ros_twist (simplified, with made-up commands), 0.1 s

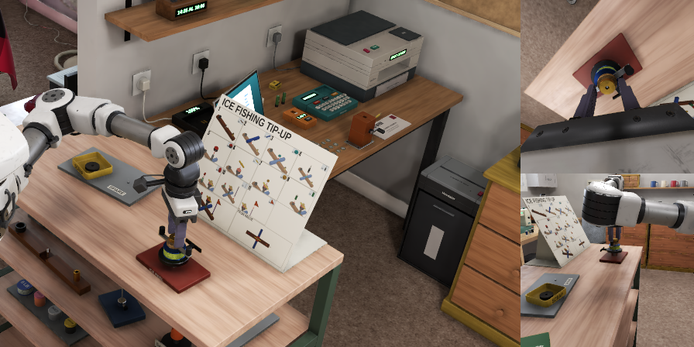R 604 -188 889, 0 1 -100, 46 89 1, 40. Camera -377 -1116 1959, 67 50 -55, 65 -75 13

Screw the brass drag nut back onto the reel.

twist: {linear: {x: 0.001, y: -0.001, z: 0.047}, angular: {x: 0.00, y: 0.00, z: 0.00}}
gripper: {position: 0.040}
